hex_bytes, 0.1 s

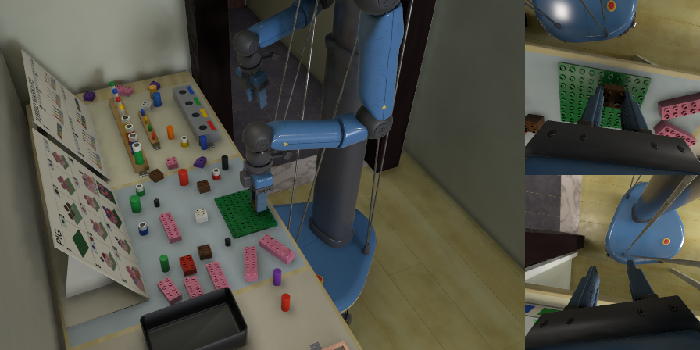R -16 968 1456, 14 98 13, 68 0 -73, 46. L -9 1013 1026, 0 100 -1, 38 -1 -92, 30. Base. Camera 1056, 0 67 75, 100 0 0

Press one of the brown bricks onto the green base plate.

8008008008008008008217F0805836800800800FEF800800800
